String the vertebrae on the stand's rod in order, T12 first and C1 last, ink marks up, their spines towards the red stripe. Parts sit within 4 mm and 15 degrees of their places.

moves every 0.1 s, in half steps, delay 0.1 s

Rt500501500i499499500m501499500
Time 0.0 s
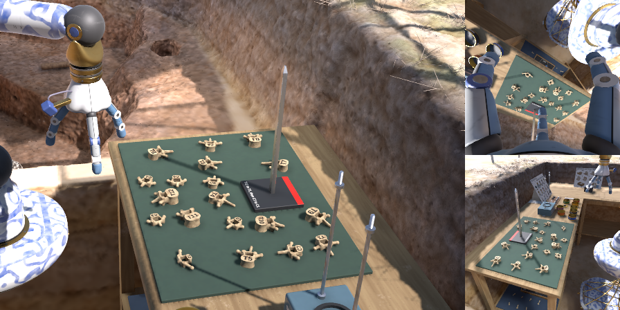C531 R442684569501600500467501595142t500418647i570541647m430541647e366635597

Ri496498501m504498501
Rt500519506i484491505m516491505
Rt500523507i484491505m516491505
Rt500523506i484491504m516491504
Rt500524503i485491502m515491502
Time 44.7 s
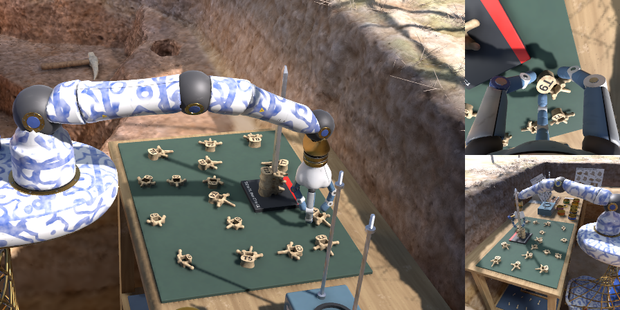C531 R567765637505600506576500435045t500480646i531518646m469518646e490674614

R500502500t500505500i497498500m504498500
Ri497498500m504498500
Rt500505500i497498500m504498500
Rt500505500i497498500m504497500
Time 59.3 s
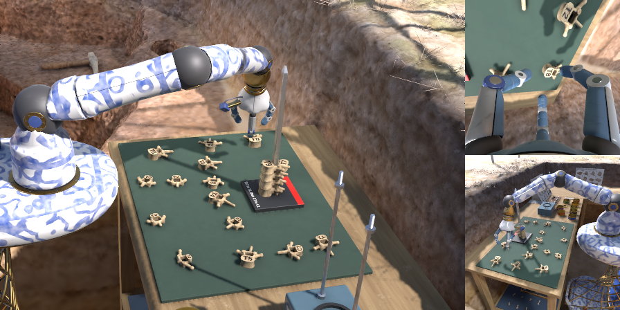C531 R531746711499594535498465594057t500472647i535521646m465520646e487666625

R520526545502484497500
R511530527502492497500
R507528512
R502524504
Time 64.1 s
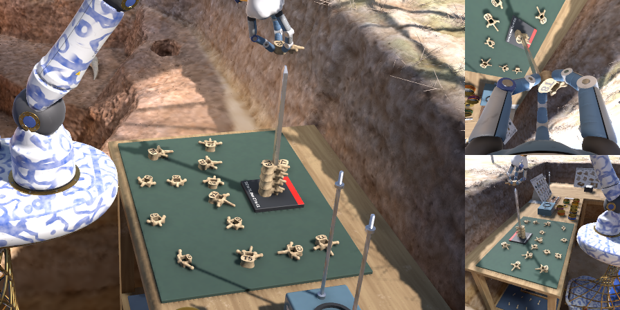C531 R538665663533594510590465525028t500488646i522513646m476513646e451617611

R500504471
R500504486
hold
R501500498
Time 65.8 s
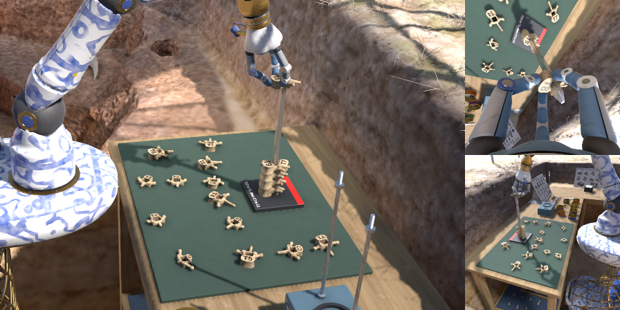C531 R537689658531595508591468524028t500488646i522513646m476514646e453618606

R500604500i484494493
R500604500
R500604500
R498600499
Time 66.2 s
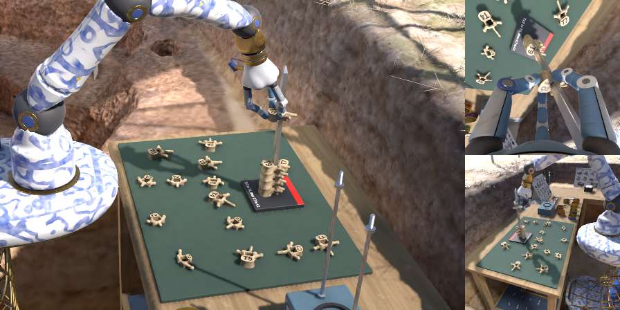C531 R537710658531595508591468524028t500488646i522513646m476513646e458621607

R498592499
R500582500e533530505
R500568500e528528505
R500552500e520520509
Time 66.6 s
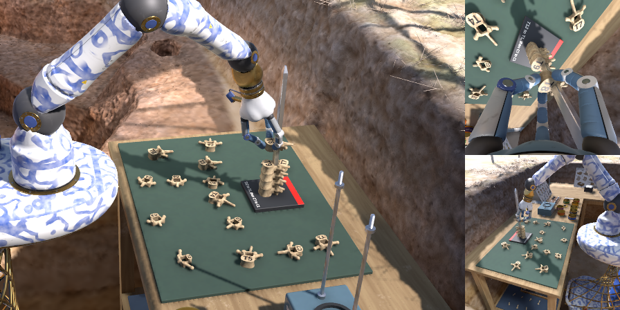C531 R537731658531595508591468524028t500488646i522513646m476514646e465627609

R498536499e513512509
R500524500e508508506
R500512500e505504503
Re502502501
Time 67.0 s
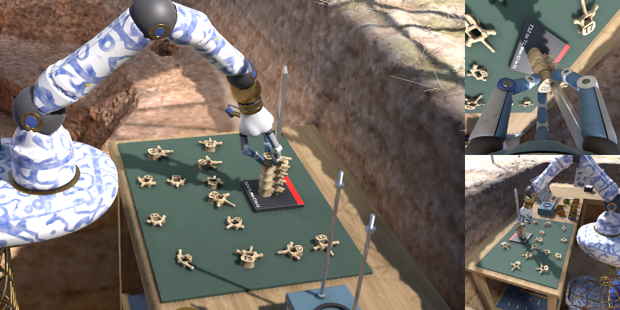C531 R537740658531595508591468524028t500488646i522513646m476514646e468631611

Rm517494493
hold
Rt500496499i504502500m495502500
Rm496502500
Rt500496499i503502499m496501499
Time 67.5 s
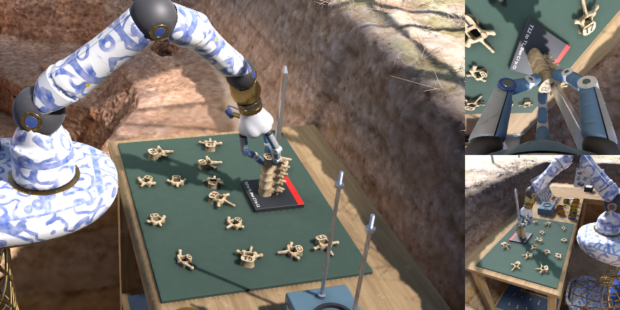C531 R537740658531595508591468524031t500487645i524514646m474515646e468631611

Rt500496499i504502499m495502500
Rt500494500i505503500m494503500
Rt500492501i507503501m493504501
Rt500491502i507504501m495504501
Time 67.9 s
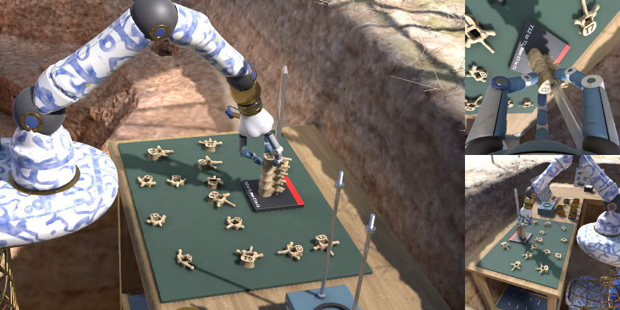C531 R537740658531595508591468524041t500482644i527516645m469517646e469631611

Rt500492502i506503501
hold
hold
hold
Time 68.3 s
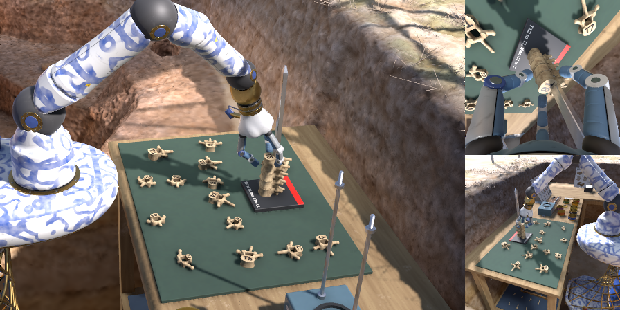C531 R537740658531595508591468524057t500472647i535520647m465520647e469631611

R482494495
R463488490
R450484488500498500500
R445484492499494502500
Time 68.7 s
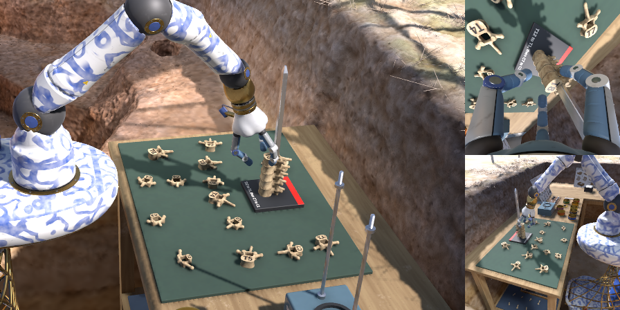C531 R532738657531595508591467525057t500472647i535520647m465520647e466628610

R454490510499488504500
R466496533498478506500
R481504560495458511500
R490508583492438516500
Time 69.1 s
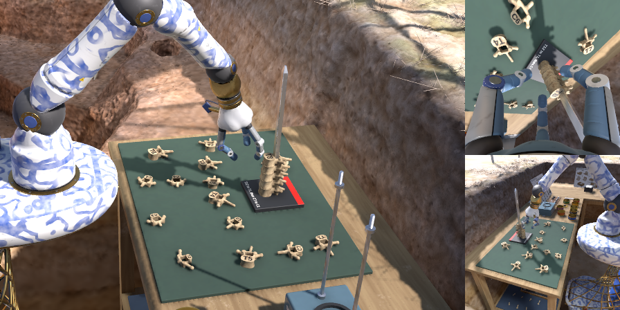C531 R523737661527596511588470537057t500472647i535520647m465520647e461624610

R498510593489424517500
R501510595486416517500
R502510598483414515500e564588548
R503512596481412511500e552588573
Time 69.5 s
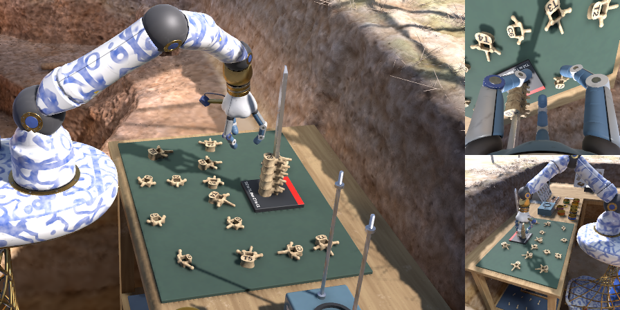C531 R522739684506599511548488587057t500472647i535520647m465520647e477643616

R506514595479412505500e534584596
R510514593479416503500
R516514583481424499500
R523514569483432496500
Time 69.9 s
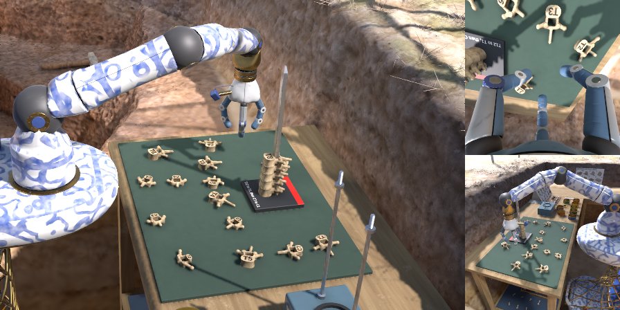C531 R523743703500600497488503599057t500472647i535520647m465520647e481660638

R530512549486442495500
R534510532490452493500
R538510523491458492500
R542508514491458492500
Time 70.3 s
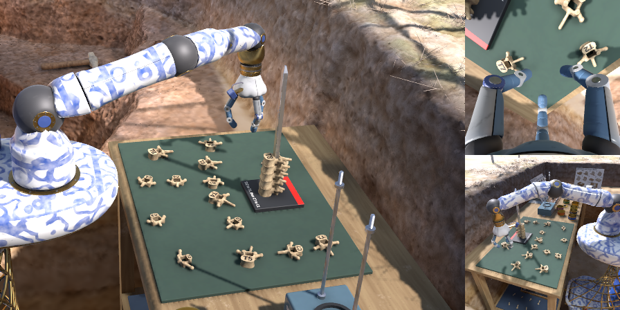C531 R529745710505599490454511588057t500472647i535520647m465520647e479670651

R549508492490448491500
R560508468488436485500
R566508448488428482500
R565508440490428483500e531464425
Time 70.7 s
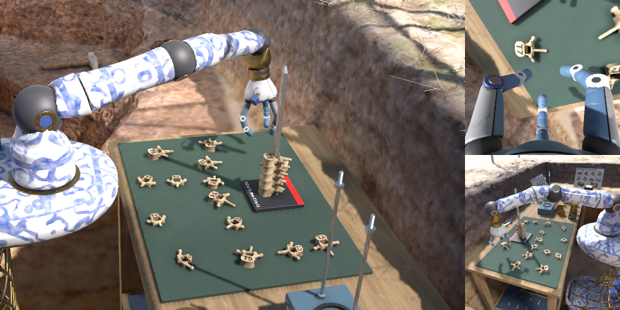C531 R542748705521597486420525554057t500472647i535520647m465521647e479672652

R559506441495442487500e530472424
R552510448497462491500e521490440
R536520464499480494500e513502466
R521528480499490497500e508510484
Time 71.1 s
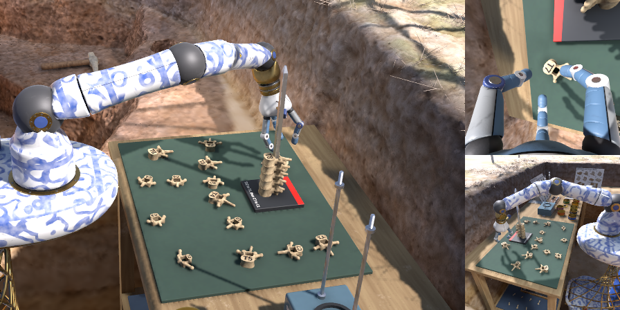C531 R553750695531595491409533527057t500472647i535520647m465521647e483669641

R508528491
R502524497
R500514500
hold
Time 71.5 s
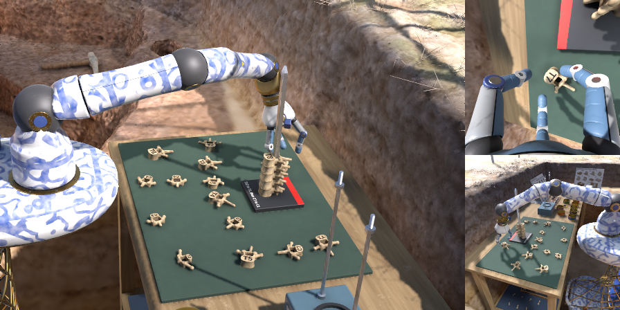C531 R555756693532594492409533524057t500472647i535520647m465521647e485672639

hold
R500500500
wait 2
R498514499t500503500i498498500m502499500
R497530501t500505500i496497500m504497500
R499538502t500505500i496497500
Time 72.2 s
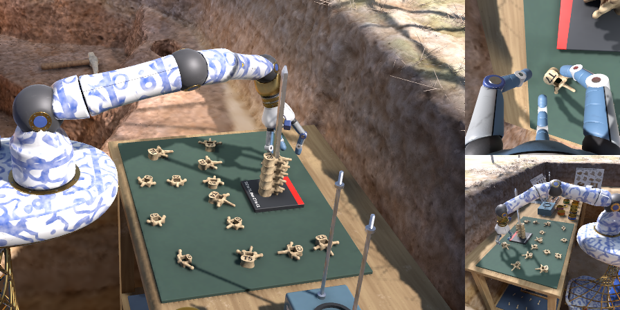C531 R555758693532594492409533524055t500473647i534520647m465520647e485674640

R500536500t500505500i495498500m504497500
R498528499t500505500i495498500m504498500
R500518500t500505500i495498500m505498500
R500510500t500505500i496497500m504498500
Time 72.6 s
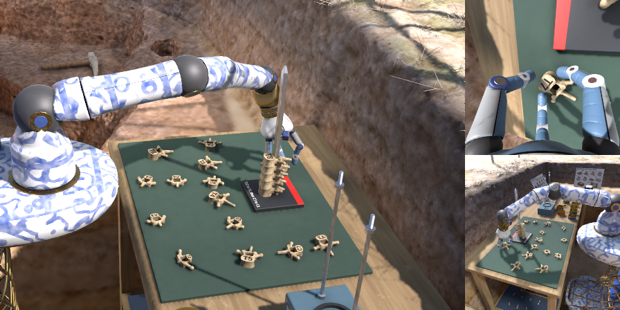C531 R555765693532594492409533524043t500480647i529517647m470517647e485678641

Rt500505500i496497500m504498500
Rt500505500i496497500m504498500
Rt500505500i495498500m504498500
Rt500505500i495498500m504498500
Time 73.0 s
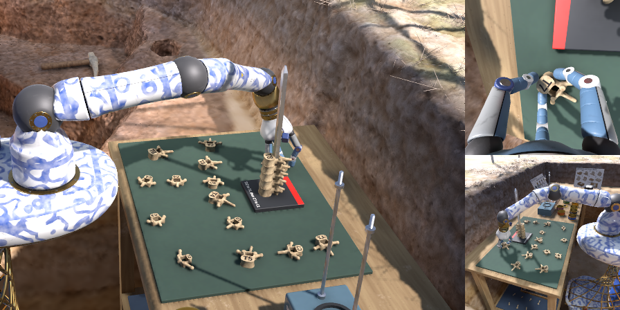C531 R555766694532594492409533525032t500485647i524514647m474515647e485678641

Rt500506500i495497500m504498500
Rt500503498i496497498m504498498
Rt500507495i491494495m510495496
Rt500511493i485491492m516491493
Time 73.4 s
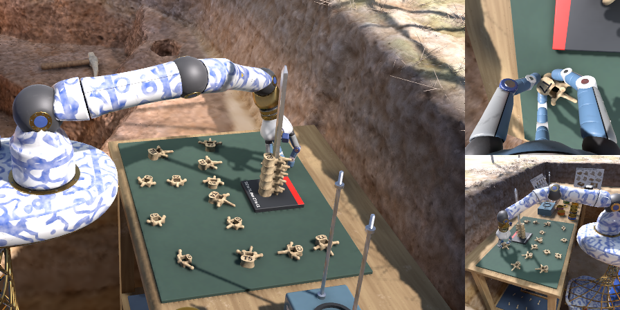C531 R555766693532594492409533525028t500488647i522513647m475514646e485678641

Ri485492493
R500496500
R500482500
R498466499
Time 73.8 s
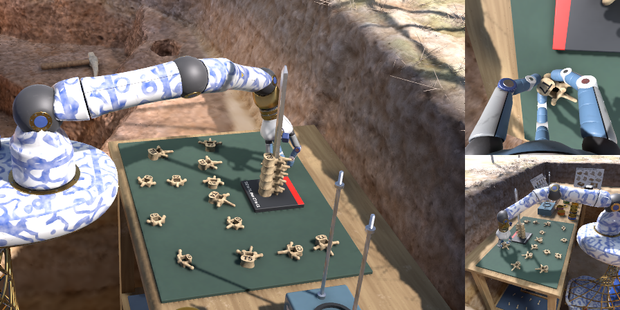C531 R555765693532594492409533524026t500489646i522512646m476513646e485677640

R493458500500502500500
R485460504500508500500
R467470514500522500500
R449482521500536500500e489488524
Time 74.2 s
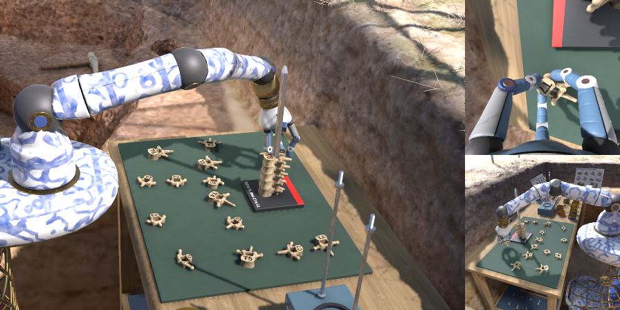C531 R551757695532594490411533532026t500489646i522512646m476513646e484670641

R445492528500544500500
R444498530499548502500
R443500531499552502500
R440504535500552500500
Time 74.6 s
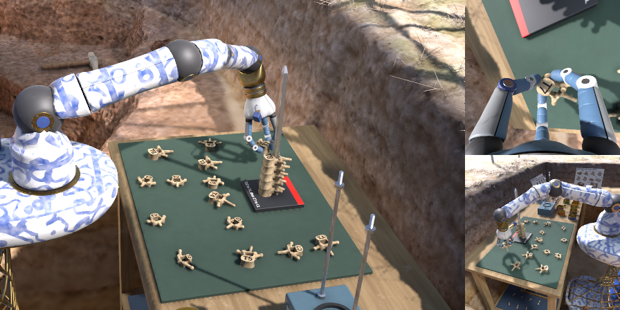C531 R540756700526594481425533557026t500489646i522512646m476513646e481670647

R448510530500548500500
R460516524499540502500
R476530515499528502500i485493493m516493493
R488540507500518500500
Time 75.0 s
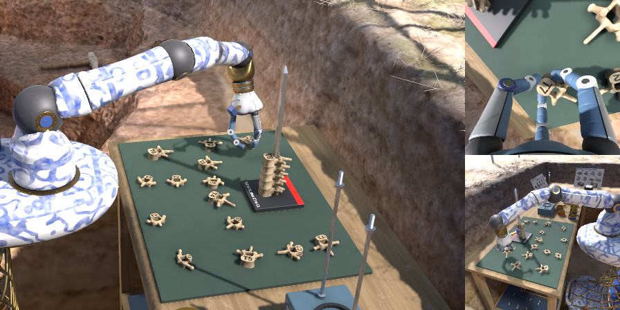C531 R529760706517594472449533580026t500489646i522512646m476513646e476677658

R497538501500510500500
R501528498
R500514500
hold
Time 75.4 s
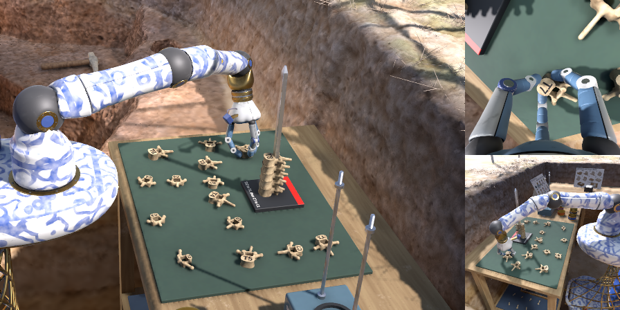C531 R529766706516594471453533582026t500489646i522512646m476514646e475681660

hold
Rt500495499i504502499m496502500
Rt500496499i503502499
Rt500496499i503502499
Rt500495500i504503500m496503500
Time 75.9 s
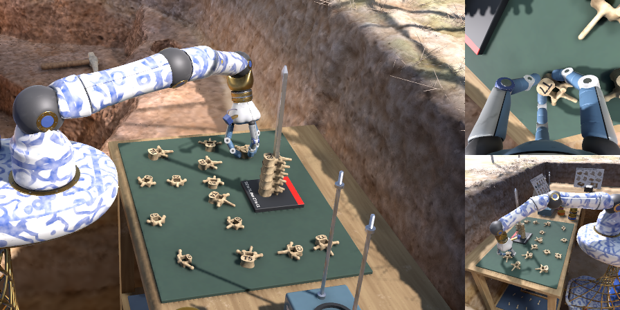C531 R529766706516594471453533582031t500486645i524513645m474514646e475681660

Rt500496501i504503501m499501500
Rt500497502
Ri501501501
Rm501500501
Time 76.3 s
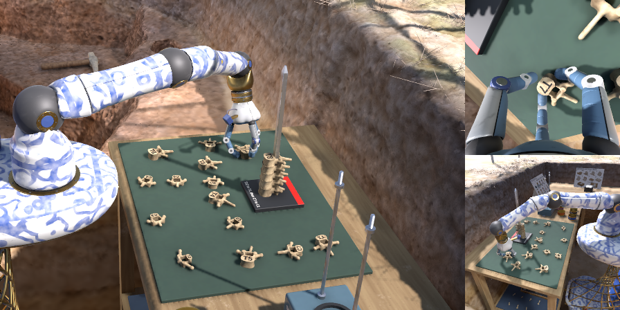C531 R529766706516594471453533582040t500481647i528516646m472516646e475681660

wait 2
Rm501500500
Rm502500500
R500500500502500501500
R501500498513498506500
R503500495524498514500
R504500493534498521500e539486428
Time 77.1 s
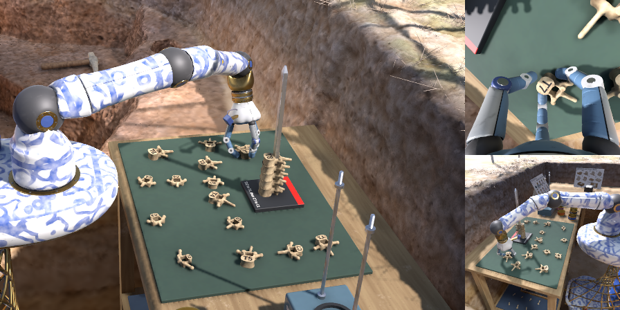C531 R529766706513597478451526583039t500481647i528516646m473516647e478679655

R505498496539498524500m499500500e540498419
R505498496541498525500
R503498495541498525500
R504498493539498524500
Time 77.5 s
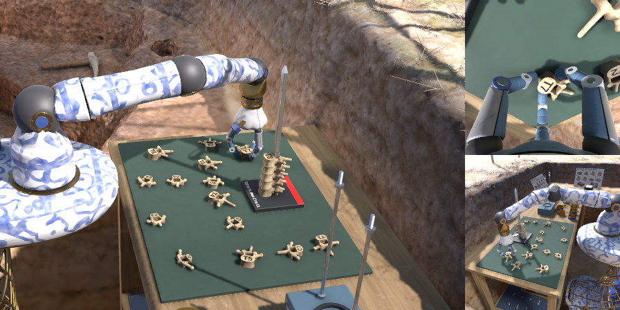C531 R529766706497600506448493585039t500481647i528516646m473516647e486679638

R503500495536498522500
R504500498526498515500
R501502498518498510500
hold
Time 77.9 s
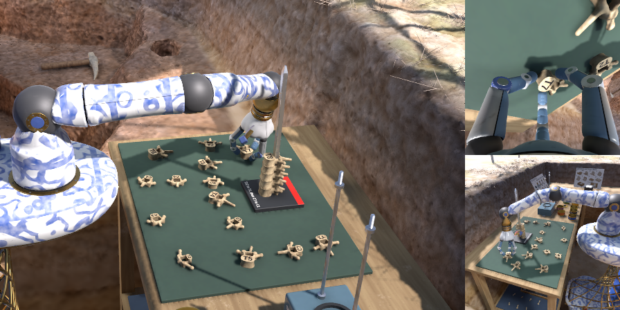C531 R530765706484595528450468580039t500481647i528516646m473516647e489684629

R501500498503500502500t500499500
hold
Rt500497501
Rt500502500i499499500m502499500
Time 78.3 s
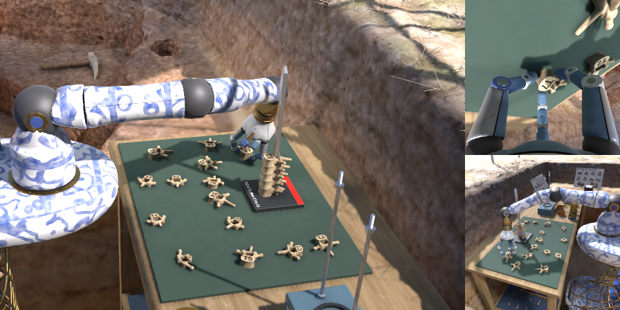C531 R530766706482594530450465579039t500481646i528516646m473516647e489685629

Rt500504500i497498500m504497500
R500502500
Rt500504500i497498500m504497500
Rt500504500i497498500m504498500
Rt500504500i499500500m502499500
Rt500503499i495497499m506497498
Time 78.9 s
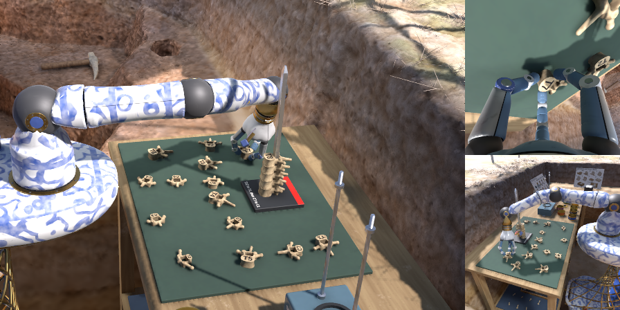C531 R530766706482594530450465579030t500487647i525515646m477513647e489685629

Rt500507496i489494496m511494495
Rt500510494i484491493m516491492
hold
Ri486492494
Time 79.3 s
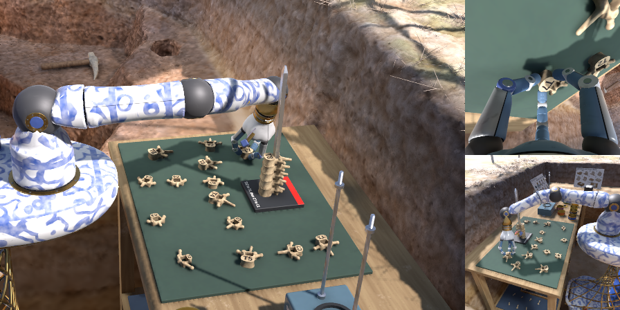C531 R530766706482594530450465579027t500488646i524514646m478512646e489685629

R500496500
R500480500
R499458497m514493494
R501428488500506500500
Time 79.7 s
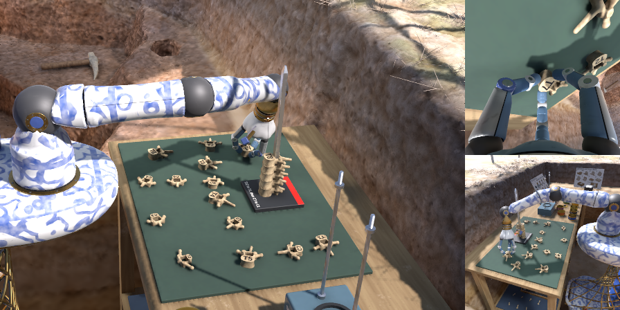C531 R530761706482594530450465579027t500488646i524513646m478512646e489682628

R502402479500516500500
R503386471500536500500e494418445
R503380463500554500500e484406434
R504378459501568503500
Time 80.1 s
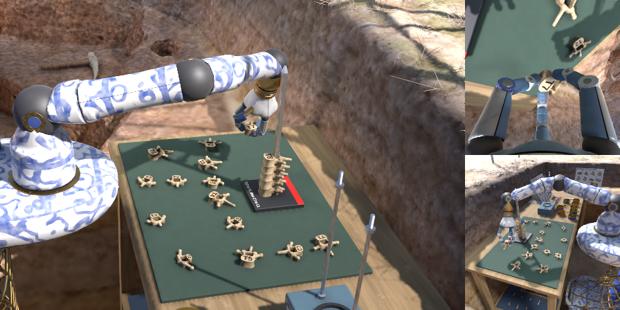C531 R531738700491594534472465589027t500488646i524513646m478512646e487664616

R503378456501576503500
R503378456499578502500
R504380455500578500500
R504380455502580501500e431406485
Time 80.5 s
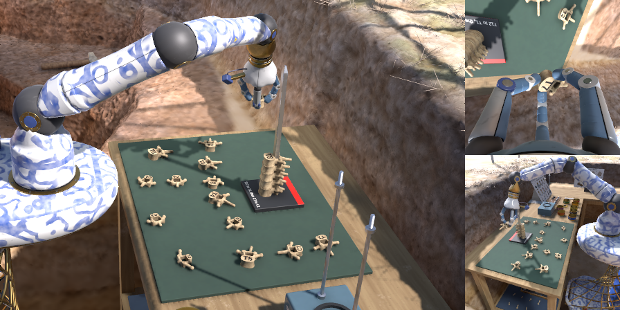C531 R532714692508594535519465592027t500488646i524513646m478512646e479645609

R506382451501580503500e428418495
R506384448499578502500e430428508
R506384448500578500500e433438517
R507388447500574500500e443452520
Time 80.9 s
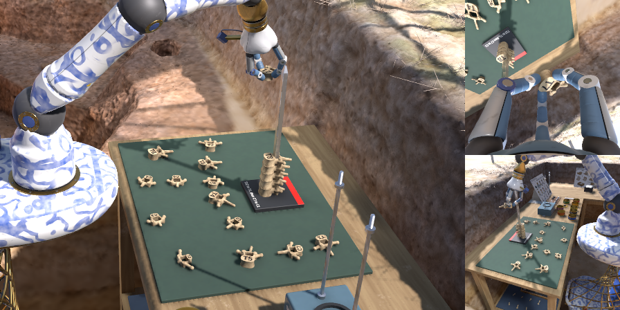C531 R534685679527593523572465560027t500488646i524513646m478512646e459623608

R508398445500566500500i485493494m515494494
R509416448499550502500
R507436450499532502500
R510466449497518501500
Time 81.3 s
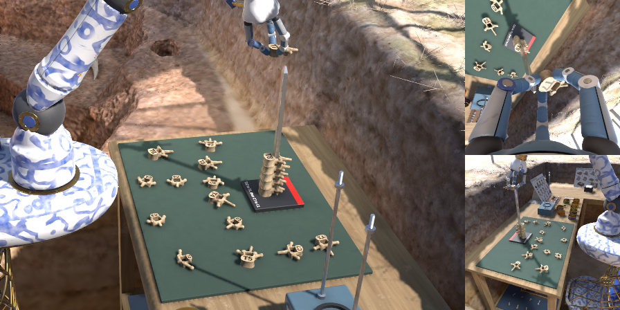C531 R536666667532594512590465528027t500488645i524513646m478512646e452617610

R509488451498508499500
R506502458
R503506471
R503504485
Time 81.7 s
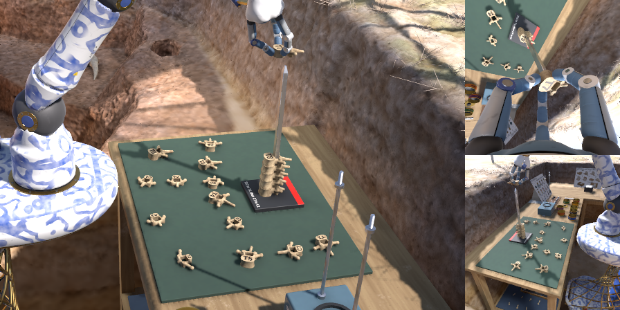C531 R537665659533594511590465525027t500488645i524513646m478512646e450616608

hold
hold
hold
R500514500499502504500
R501530498501502510500
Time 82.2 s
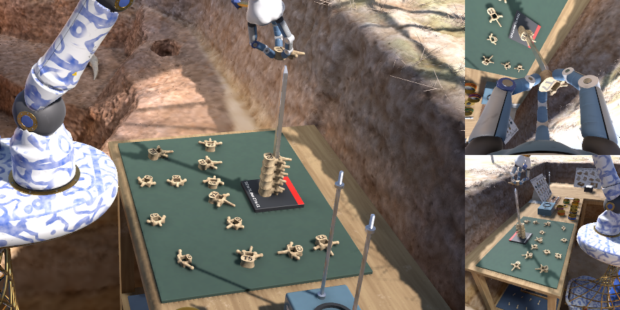C531 R538666658533594510590465525027t500488645i524513646m478512646e450616607

R501540498
R500542500
R497544501e505504489
R500550500
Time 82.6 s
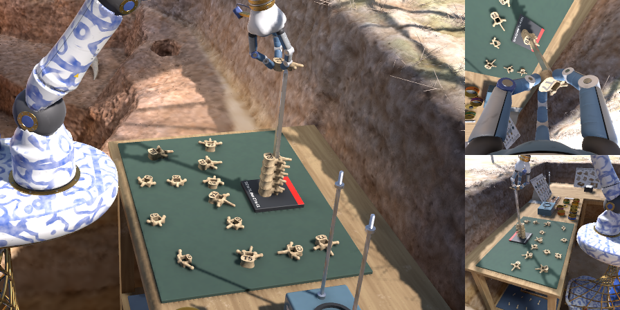C531 R538675658529595510592469524027t500488645i524513646m478512646e452617605

R501572498
R500592500i484494493
R500604500
R498608499
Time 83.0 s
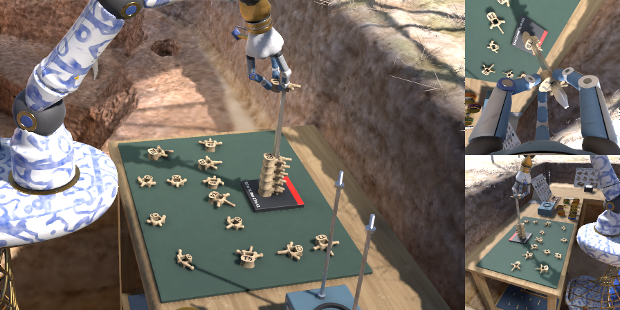C531 R538692658529595510592469524027t500488645i524514646m478512646e455619604

R498608499e531522497
R500608500e534528499
R500602500e533528505
R498590499e530526508
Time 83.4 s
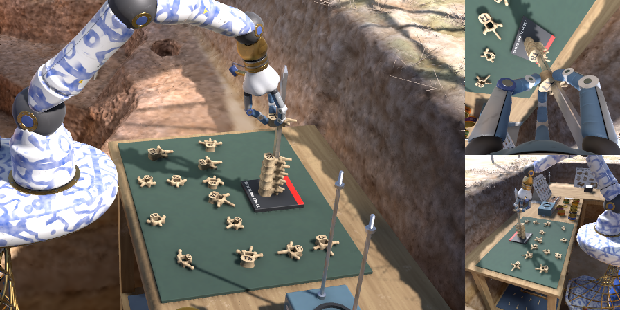C531 R538717658529595510592469524027t500488645i523514646m478512646e462625605

R498572499e526522508
R500558500
R500542500
R498528499
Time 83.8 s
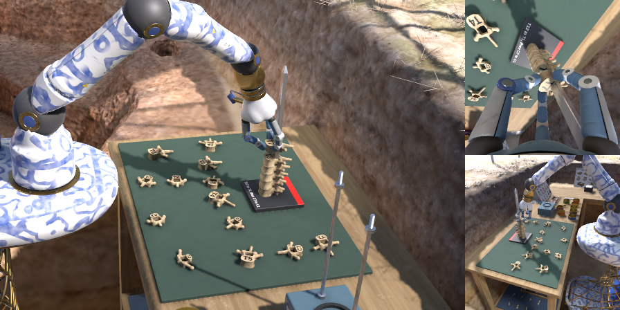C531 R537731658529595510592469524027t500488645i523514646m478512646e466629606

hold
R500502500t500508496i485493494m516495494
hold
hold
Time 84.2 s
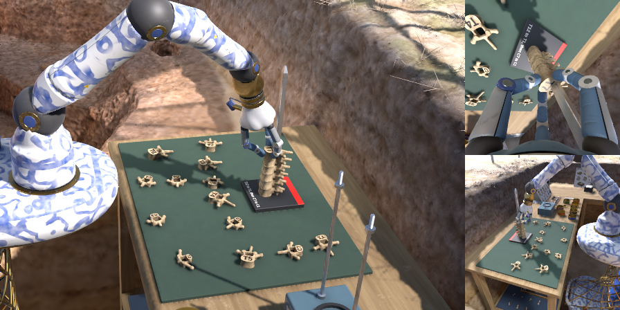C531 R537734658529595510592469524027t500488645i523514646m478512646e467630607

Rt500496499i504503500m496502500
Ri504502499m497502499
Rt500496499i503502499m497502499
Rt500496499i504502499m497502499
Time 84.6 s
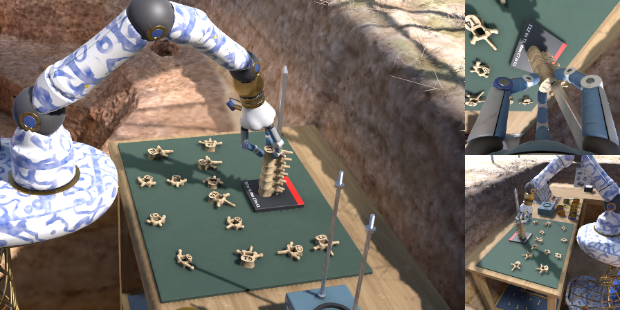C531 R537735658529595510592469524034t500485644i527516645m476514645e467630607

Rt500493501i506504501m495503501
Rt500491502i507504501m493504501
Rt500492502m493504501
Ri503501501m494503501
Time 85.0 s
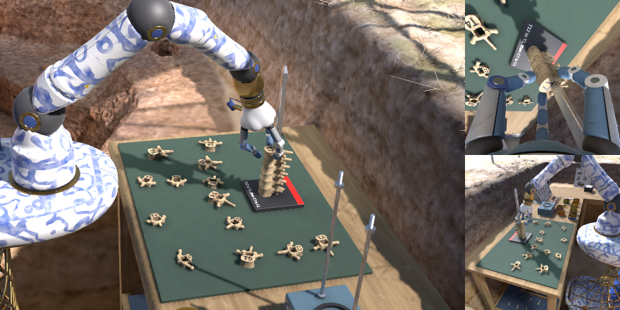C531 R537735658529595510592469524047t500477645i532519646m470517646e467630607

hold
Rt500499501
hold
hold
R482494495
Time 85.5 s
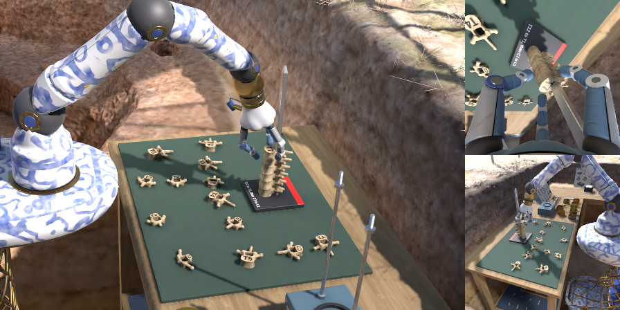C531 R537734658529595510592469524054t500474647i534520646m466519647e467630607

R463490490
R446486488500498500500
R436488491500494500500
R437502504499488502500
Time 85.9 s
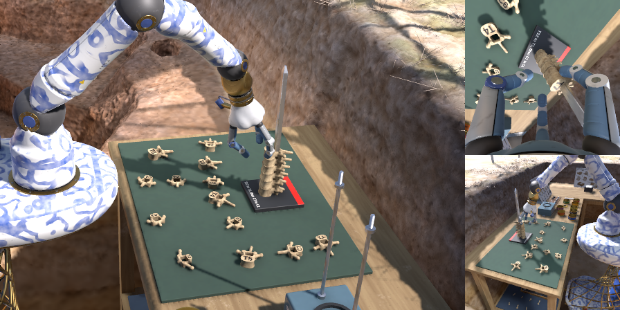C531 R527732656530595511591468526054t500474647i534520646m466519647e459623606

R439520522499484502500
R435534543499478502500
R423538557499472502500e500498532
R412536566499476502500e494496544
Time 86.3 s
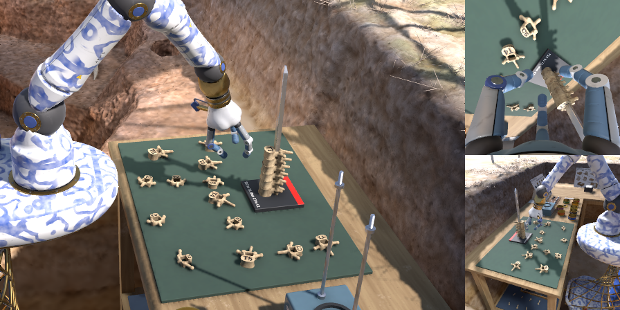C531 R514737662528595514587469538054t500474647i534520646m466519647e457621609

R404530571500484500500e483492561
R401526571500490500500
R401524571
R400522570
